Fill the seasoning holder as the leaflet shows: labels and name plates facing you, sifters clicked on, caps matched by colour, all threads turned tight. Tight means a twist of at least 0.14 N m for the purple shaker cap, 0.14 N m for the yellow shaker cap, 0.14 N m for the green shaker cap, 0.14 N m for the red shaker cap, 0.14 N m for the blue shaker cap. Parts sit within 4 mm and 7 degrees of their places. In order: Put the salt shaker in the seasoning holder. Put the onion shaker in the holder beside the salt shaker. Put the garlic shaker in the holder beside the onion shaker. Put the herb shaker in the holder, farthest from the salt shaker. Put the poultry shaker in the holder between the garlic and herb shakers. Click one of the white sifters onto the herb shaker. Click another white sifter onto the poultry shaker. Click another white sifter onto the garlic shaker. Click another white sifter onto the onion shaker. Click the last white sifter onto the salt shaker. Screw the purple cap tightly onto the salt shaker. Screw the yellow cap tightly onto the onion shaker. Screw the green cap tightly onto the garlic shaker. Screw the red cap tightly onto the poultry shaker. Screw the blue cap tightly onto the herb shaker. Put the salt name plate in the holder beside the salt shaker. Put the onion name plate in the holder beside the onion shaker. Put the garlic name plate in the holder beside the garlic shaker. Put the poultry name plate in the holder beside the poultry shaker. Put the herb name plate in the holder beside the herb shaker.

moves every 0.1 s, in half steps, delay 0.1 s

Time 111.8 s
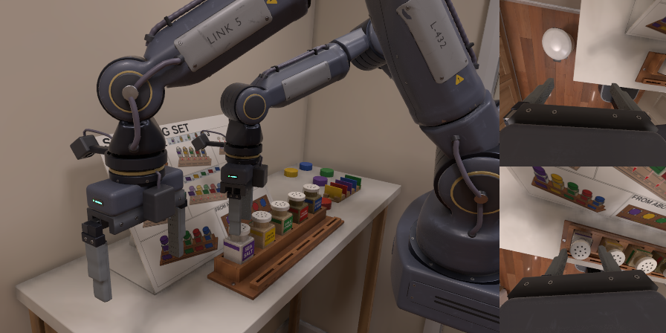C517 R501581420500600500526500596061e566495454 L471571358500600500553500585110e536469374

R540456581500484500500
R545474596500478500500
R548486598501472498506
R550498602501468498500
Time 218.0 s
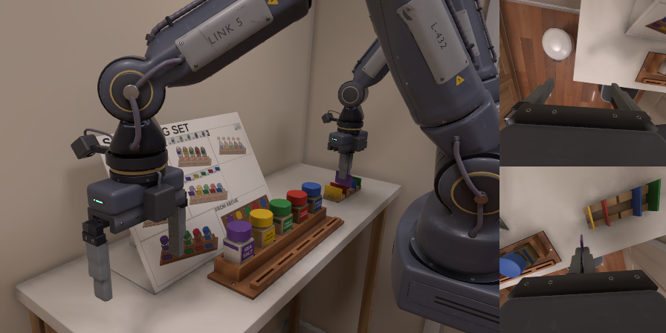C517 R570585503500600501581499559003e610461486 L472571359500600500553500585110e536469374

R471502398499536502500
R467502400499538502500
R463502399499540502500
R458504399498542499500
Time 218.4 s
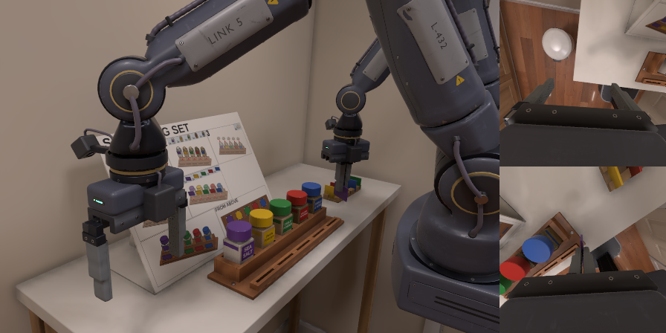C517 R562586480500600500594500534003e604461471 L472571359500600500553500585110e536469374

R458504403498540499500
R453502407499540502500
R450502408499540502500
R446502407499542502500
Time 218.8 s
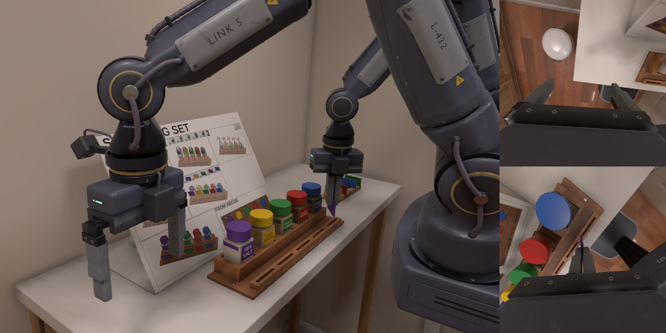C517 R552587459500600500600500503003e598464453 L472571359500600500553500585110e536469374

R442502412499540502500
R441504414499538502500
R440504416499536502500
R436502415500534500500
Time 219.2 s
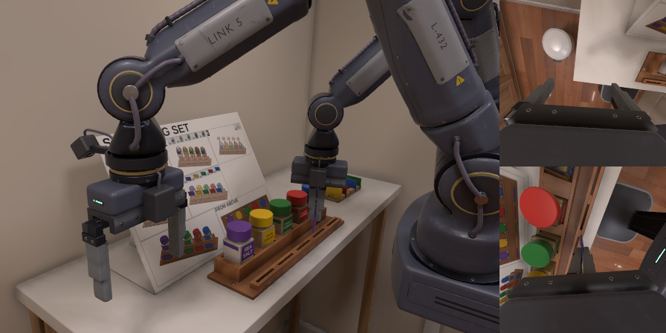C517 R539588439500600500596500473003e594472436 L472571359500600500553500585110e536469374

R434502419500532500500
R432502418499530502500
R434502419499526502500
R439504422499522502500
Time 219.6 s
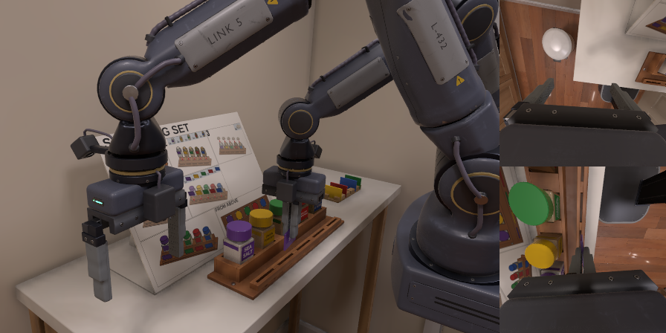C517 R524589421501600501587500452003e589484424 L472571358500600500553500585110e536469374

R451518437499516502500
R468528458499510502500
R484526480e484536487
R496516495e493518493
